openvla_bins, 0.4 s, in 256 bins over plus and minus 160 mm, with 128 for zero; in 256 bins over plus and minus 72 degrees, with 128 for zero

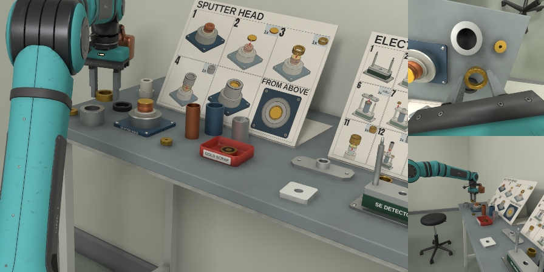R -247 -106 1700, -5 93 37, -96 -15 22, 47. Camera 600, 5 -93 -37

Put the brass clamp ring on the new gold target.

151 125 109 129 101 117 85
